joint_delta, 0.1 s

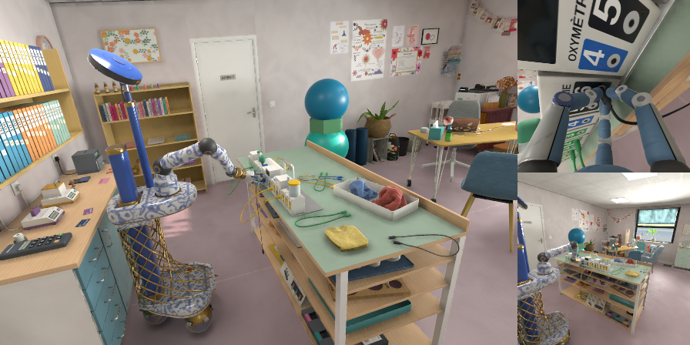R joints 34 65 46 113 7 -44 143, 681 65 907, 86 16 -49, -51 13 -85, 8, tips 0 -10 144, 10 7 146, -10 8 146. Torso joints 583. Base. Camera 256 -1672 1660, 21 91 -36, 96 -26 -8

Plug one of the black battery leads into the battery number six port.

R522525517483466523523516t500523485i469481473m530481475 B500500500
